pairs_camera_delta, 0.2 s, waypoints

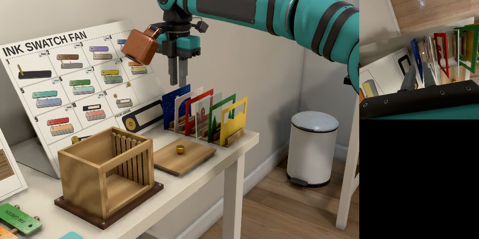R -3 -101 1085, 1 92 38, 80 22 -56, 18. Camera 1247, -1 -92 -38

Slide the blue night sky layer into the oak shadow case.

position x=+0 y=+12 z=+5 rotation rx=+0.3 ry=-0.6 rz=+0.1
